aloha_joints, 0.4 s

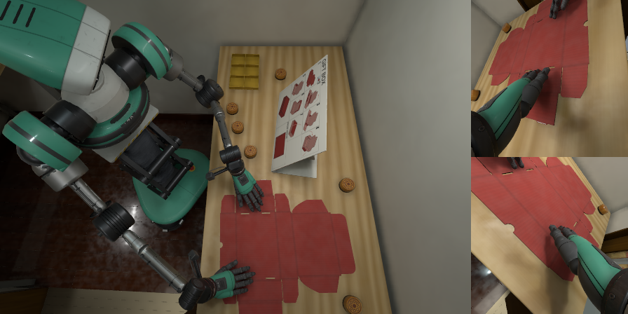R joints 55 13 -9 48 36 -77 -50, 645 -243 781, -10 -13 -99, 68 71 -17, 34, tips 55 104 75, 27 146 94, 4 160 93, -18 147 95, -40 121 88. L joints 38 23 -42 97 28 -79 22, 518 73 781, -15 6 -99, -92 34 16, 33, tips 56 -104 74, 27 -145 95, 4 -160 93, -18 -147 95, -40 -122 85. Torso joints 241. Base. Camera 681 -152 1758, -24 32 -92, 83 55 -3
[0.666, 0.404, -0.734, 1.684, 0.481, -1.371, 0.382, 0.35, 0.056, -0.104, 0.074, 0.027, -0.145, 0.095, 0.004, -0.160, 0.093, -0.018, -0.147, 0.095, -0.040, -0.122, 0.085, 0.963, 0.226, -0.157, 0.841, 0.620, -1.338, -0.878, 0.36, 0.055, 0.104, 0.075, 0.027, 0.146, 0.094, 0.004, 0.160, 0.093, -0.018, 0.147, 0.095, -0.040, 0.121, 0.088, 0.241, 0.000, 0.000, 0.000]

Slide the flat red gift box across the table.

[0.635, 0.397, -0.762, 1.743, 0.460, -1.428, 0.423, 0.19, 0.058, -0.104, 0.074, 0.026, -0.142, 0.098, 0.005, -0.150, 0.106, -0.018, -0.144, 0.099, -0.040, -0.122, 0.085, 0.841, 0.277, -0.138, 1.027, 0.626, -1.417, -0.834, 0.19, 0.055, 0.104, 0.075, 0.027, 0.142, 0.098, 0.004, 0.147, 0.108, -0.017, 0.144, 0.098, -0.040, 0.123, 0.085, 0.240, 0.000, 0.000, 0.000]
